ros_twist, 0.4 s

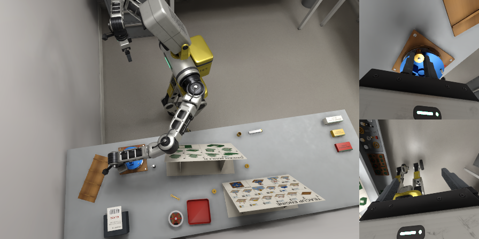R 290 -200 330, 0 0 -100, -1 -100 0, 110. L 550 350 67, 0 -1 -100, 10 -99 1, 24. Base. Camera 346 658 1329, -16 -33 -93, -92 40 2

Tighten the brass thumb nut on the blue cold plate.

right_twist: {linear: {x: 0.000, y: 0.000, z: 0.000}, angular: {x: 0.00, y: 0.00, z: 0.00}}
right_gripper: {position: 0.110}
left_twist: {linear: {x: 0.000, y: -0.001, z: 0.000}, angular: {x: -0.01, y: -0.02, z: -1.83}}
left_gripper: {position: 0.014}
cmd_vel: {linear: {x: 0.000, y: 0.000}, angular: {z: 0.000}}
